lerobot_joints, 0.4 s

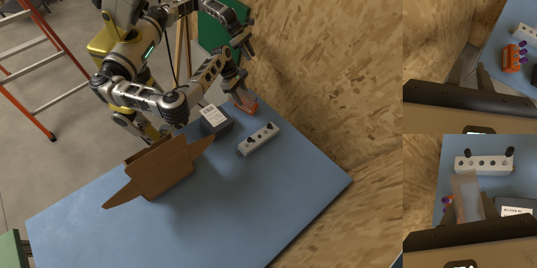R joints 100 13 -93 93 -117 91 100, 533 -23 1013, 58 -15 -80, -33 -94 -6, 44. L joints 68 73 -62 119 -114 57 30, 512 266 1007, 69 -24 -68, -33 -94 -1, 29. Torso joints 380. Base. Camera 533 -597 1656, -16 48 -86, 95 30 -1
{"right_j1.pos": 100.1, "right_j2.pos": 13.2, "right_j3.pos": -93.3, "right_j4.pos": 92.9, "right_j5.pos": -116.7, "right_j6.pos": 91.2, "right_j7.pos": 100.0, "right_grip.pos": 40, "left_j1.pos": 68.4, "left_j2.pos": 72.6, "left_j3.pos": -62.0, "left_j4.pos": 118.8, "left_j5.pos": -113.8, "left_j6.pos": 57.3, "left_j7.pos": 29.5, "left_grip.pos": 26, "t1.pos": 380.0, "forward.pos": 0.0, "left.pos": 0.0, "turn_left.pos": 0.0}

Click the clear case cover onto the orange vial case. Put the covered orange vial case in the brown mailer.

{"right_j1.pos": 98.6, "right_j2.pos": 1.8, "right_j3.pos": -93.2, "right_j4.pos": 79.6, "right_j5.pos": -119.4, "right_j6.pos": 87.4, "right_j7.pos": 100.2, "right_grip.pos": 31, "left_j1.pos": 68.3, "left_j2.pos": 72.6, "left_j3.pos": -62.0, "left_j4.pos": 118.7, "left_j5.pos": -113.8, "left_j6.pos": 57.2, "left_j7.pos": 29.5, "left_grip.pos": 26, "t1.pos": 379.8, "forward.pos": 0.0, "left.pos": 0.0, "turn_left.pos": 0.0}
